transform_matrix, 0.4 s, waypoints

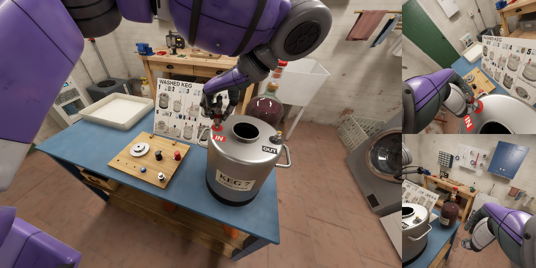R 435 -314 392, 17 32 -93, 97 10 21, 20, tips 15 29 125, 24 64 125, 6 64 125, -10 40 66. L 488 78 309, 0 0 -100, -13 -99 0, 16, tips 14 -32 124, 24 -62 125, 6 -63 125, -10 -43 56. Base. Head 18 43. Camera 176 26 522, 70 23 -68, 32 -95 0
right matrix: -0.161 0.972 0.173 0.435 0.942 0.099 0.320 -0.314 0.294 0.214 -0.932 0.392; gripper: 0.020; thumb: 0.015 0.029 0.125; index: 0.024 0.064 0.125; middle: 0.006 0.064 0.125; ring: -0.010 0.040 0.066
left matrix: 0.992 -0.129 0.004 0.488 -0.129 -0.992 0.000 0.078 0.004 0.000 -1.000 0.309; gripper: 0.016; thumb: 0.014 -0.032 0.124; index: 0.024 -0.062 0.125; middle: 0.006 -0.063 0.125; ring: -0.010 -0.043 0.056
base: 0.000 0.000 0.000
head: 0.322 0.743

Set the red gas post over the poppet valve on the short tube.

right index: 0.023 0.065 0.125
left matrix: 0.992 -0.129 0.004 0.488 -0.129 -0.992 0.000 0.078 0.004 0.000 -1.000 0.298; gripper: 0.001; thumb: 0.015 -0.048 0.119; index: 0.022 -0.054 0.122; middle: 0.005 -0.054 0.122
